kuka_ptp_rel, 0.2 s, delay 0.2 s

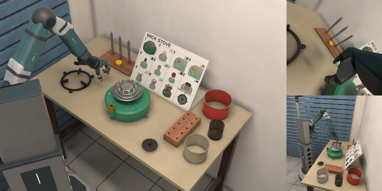R joints 61 34 123 -16 -15, 313 -451 98, -11 -13 -99, 65 -76 3, 32, tips 15 14 125, 15 79 126, 6 44 74. Torso joints 667. Base. Camera -1193 -174 1427, 68 -23 -70, -32 -95 0

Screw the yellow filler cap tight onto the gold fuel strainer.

PTP_REL {A1 -1.40, A2 5.30, A3 -10.04, A4 5.26, A5 2.94}
GRIP(32.0)
